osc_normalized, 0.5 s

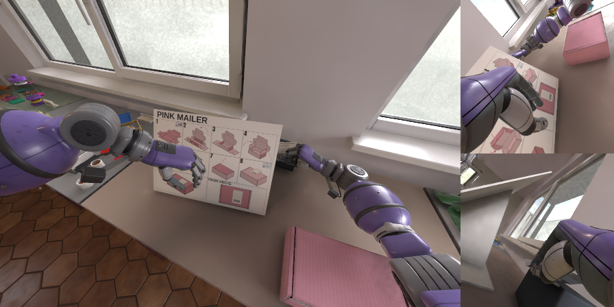R 621 -157 880, 42 71 -57, 29 49 82, 0, tips 14 42 122, 17 52 125, 6 44 65, -10 41 57. L 398 140 978, 3 -8 -100, -35 93 -9, 21, tips 15 -29 124, 21 -64 126, 4 -64 125, -12 -65 122. Base. Head 6 43. Camera 172 9 1306, 73 7 -68, 10 -100 0

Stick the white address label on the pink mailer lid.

[0.015, -0.004, 0.081, 0.000, 0.000, 0.000, 1.00, 0.000, 0.000, 0.000, 0.000, 0.000, 0.000, 0.000, 0.008, -0.008, 0.000, 0.000, 0.000, 0.000, 0.000, 0.000, 0.000, 0.000, 0.000, 0.56, 0.000, 0.000, 0.000, 0.000, 0.000, 0.000, 0.000, 0.000, 0.000, 0.000, 0.000, 0.000, 0.000, 0.000, 0.000, 0.000, 0.000]
